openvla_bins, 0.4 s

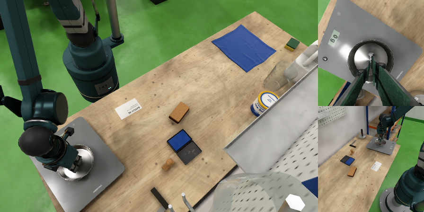R -356 243 787, -6 48 87, 95 29 -9, 8. Camera 903, 6 -48 -88

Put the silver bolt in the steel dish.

128 130 132 128 128 128 54
